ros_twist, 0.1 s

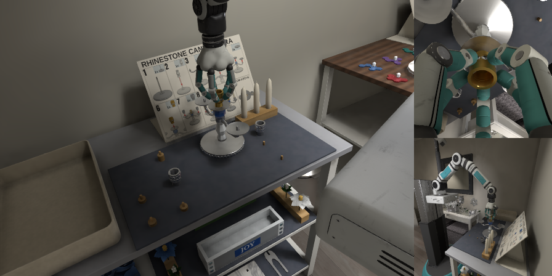R 647 -100 1044, 0 0 -100, -92 40 0, 33, tips 0 -24 147, 22 -8 147, 14 19 147, -14 20 147, -25 -8 147. Base. Camera 85 414 1437, 63 -50 -59, -68 -73 -10

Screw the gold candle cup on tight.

twist: {linear: {x: -0.004, y: 0.001, z: 0.000}, angular: {x: 0.00, y: 0.01, z: -1.38}}
gripper: {position: 0.016}
thumb: {thumb_x: 0.000, thumb_y: 0.039, thumb_z: -0.025}
index: {index_x: -0.052, index_y: 0.023, index_z: -0.029}
middle: {middle_x: -0.027, middle_y: -0.035, middle_z: -0.020}
ring: {ring_x: 0.034, ring_y: -0.041, ring_z: -0.019}
little: {little_x: 0.055, little_y: 0.017, little_z: -0.025}
cmd_vel: {linear: {x: 0.000, y: 0.000}, angular: {z: 0.00}}
